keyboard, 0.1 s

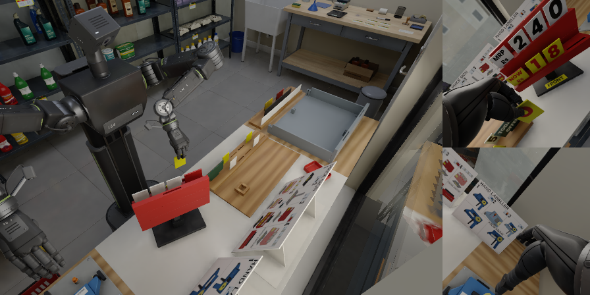R -358 535 222, 0 100 0, 78 0 -62, 81, tips 13 -10 103, 18 89 104, 3 90 105, -11 90 102, -24 88 86. L -157 740 697, 3 100 -1, -63 2 78, 0, tips 12 -33 105, 21 -45 106, 5 -46 105, -8 -36 48, -18 -35 43. Base. Camera 937, 1 70 71, 100 -2 0

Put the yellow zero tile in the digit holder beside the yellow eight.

L> a13 r8 s19 e1 l1
